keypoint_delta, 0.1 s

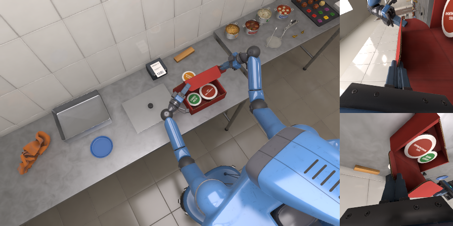R 311 1293 860, -65 76 6, -7 2 -100, 5. L 83 1275 716, 59 -16 79, -18 93 32, 3. Base. Camera 1496, -2 92 39, 100 2 0

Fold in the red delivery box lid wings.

R500500500499501496500501505 L500500500499505502500497499 B500500500
